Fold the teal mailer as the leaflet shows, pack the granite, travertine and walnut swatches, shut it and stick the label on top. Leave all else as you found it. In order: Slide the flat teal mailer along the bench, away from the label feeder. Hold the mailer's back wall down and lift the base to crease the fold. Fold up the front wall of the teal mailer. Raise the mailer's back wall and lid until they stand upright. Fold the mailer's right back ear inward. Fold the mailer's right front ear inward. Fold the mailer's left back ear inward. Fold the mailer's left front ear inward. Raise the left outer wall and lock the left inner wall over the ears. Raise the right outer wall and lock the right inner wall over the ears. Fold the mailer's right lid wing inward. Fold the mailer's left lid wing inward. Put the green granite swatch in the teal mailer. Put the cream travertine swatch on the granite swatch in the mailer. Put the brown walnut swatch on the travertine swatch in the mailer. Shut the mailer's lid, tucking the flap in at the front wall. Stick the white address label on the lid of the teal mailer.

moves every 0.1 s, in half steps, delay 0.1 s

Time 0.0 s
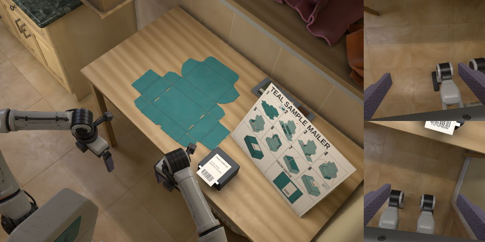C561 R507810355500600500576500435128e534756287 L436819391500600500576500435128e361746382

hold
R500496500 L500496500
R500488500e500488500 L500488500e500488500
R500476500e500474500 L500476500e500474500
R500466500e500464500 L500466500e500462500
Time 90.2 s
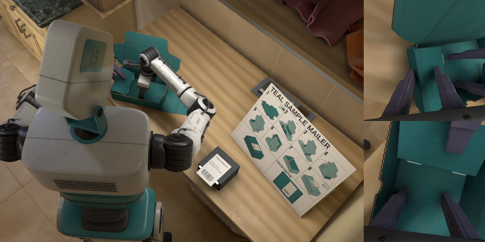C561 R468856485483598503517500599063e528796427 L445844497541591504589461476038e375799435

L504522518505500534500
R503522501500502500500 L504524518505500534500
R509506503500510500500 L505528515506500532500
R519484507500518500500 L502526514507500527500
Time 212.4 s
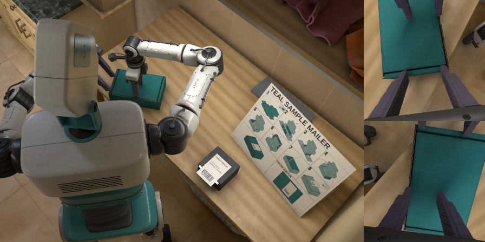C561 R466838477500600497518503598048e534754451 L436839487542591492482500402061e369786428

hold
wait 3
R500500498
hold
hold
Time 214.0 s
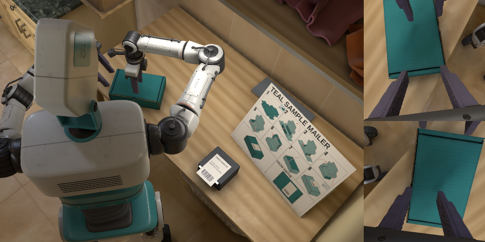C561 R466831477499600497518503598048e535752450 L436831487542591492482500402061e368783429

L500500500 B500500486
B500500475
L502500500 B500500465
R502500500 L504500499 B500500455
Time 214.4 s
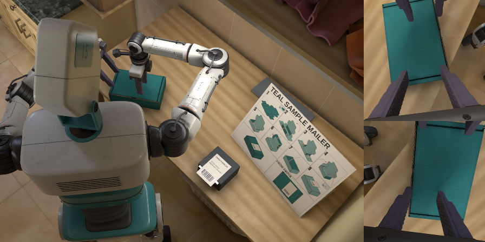C561 R472831476499600497523503597048e538752447 L443831487541591490477500403061e371783432

B500500447
R502500500 B500500440
B500500434
B500500428
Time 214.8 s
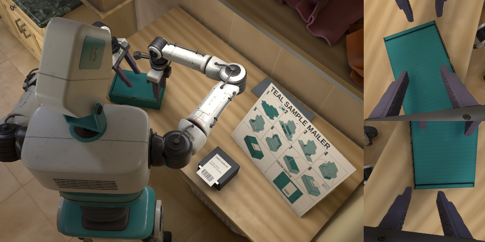C561 R492831470499600497539503592048e551752431 L465831486539591483461500408061e384783443

R502500499 B500500424
L502500499 B500500422
B500500421
B500500421
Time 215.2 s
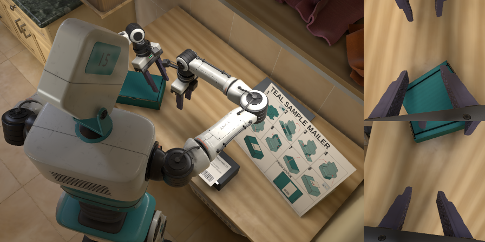C561 R520831454498600497562503579048e568752398 L498831476533591474438500421061e411783457

B500500422
B500500425
B500500430
B500500435
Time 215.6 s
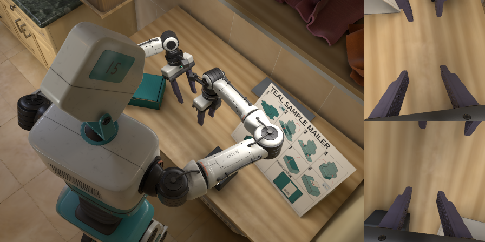C561 R539831434497600498578503562048e574752369 L523831461526591467422500438061e435783462

R499500501 B500500442
L499500502 B500500449
B500500458
B500500467
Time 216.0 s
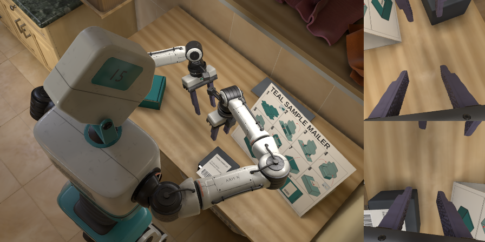C561 R549831420497600498586503551048e574752353 L537831449521591463414500449061e448783463

R499500502 L499500502 B500500477
B500500487
R499500502 L499500502 B497500496
L499500502 B487500501
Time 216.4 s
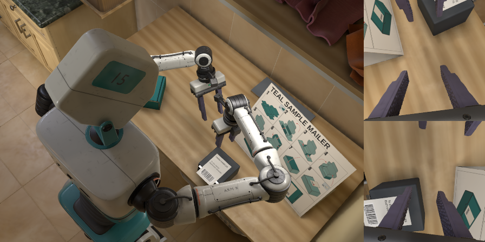C561 R553831414497600498589503545048e573752343 L542831443519591462411500455061e456783462

B472500501
B458500500
B448500500
B443500500
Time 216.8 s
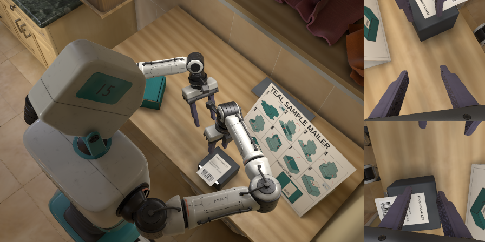C561 R541831402497600498589504545048e562752331 L531831432519591462411500455061e444783450

B444500500
B450500500
B461500500
B475500500
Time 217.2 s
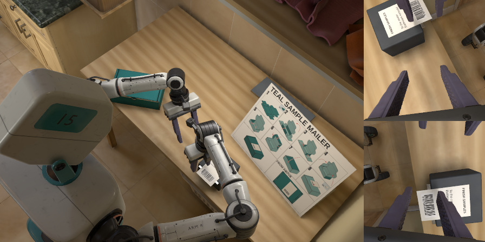C561 R526831386497600499589503545048e547752315 L515831415519591462411500454061e429783434

B490500500
hold
hold
hold
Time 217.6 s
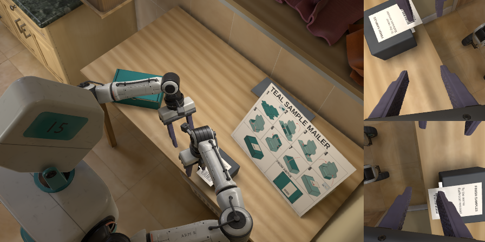C561 R524831384497600498589503545048e545752313 L514831414519591462411500454061e427783432

hold
hold
hold
E502499
E518496
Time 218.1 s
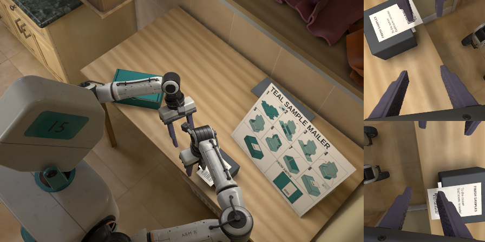C561 R524831384497600498589503545048e545752314 L514831414519591462411500454061e427783433

E545492
E569487
E577486
E560489
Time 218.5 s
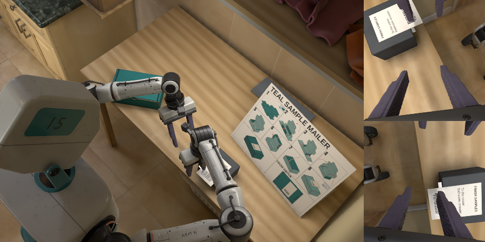C561 R524831384497600498589503545048e545752314 L514831414519591462411500454061e427783433

hold
hold
hold
hold
